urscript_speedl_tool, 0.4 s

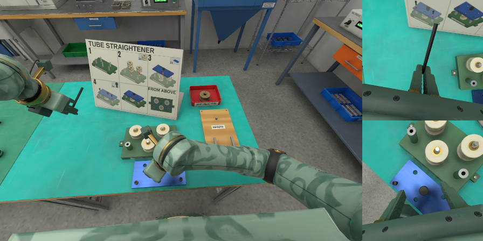R -82 471 168, -34 91 23, 55 -1 84, 75. L -372 376 316, -3 93 37, 96 14 -26, 5. Base. Head -4 54. Camera 554, 0 81 59, 100 0 0

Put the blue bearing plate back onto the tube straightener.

speedl(in_tool([-0.009, -0.003, 0.001, 0.03, 0.01, -0.07]), a=5) # right
rq_move(81) # right
speedl(in_tool([0.000, 0.000, 0.000, 0.00, 0.00, 0.00]), a=5) # left
rq_move(254) # left
set_base([0.000, 0.000, 0.000])
set_head([0.00, 0.00])
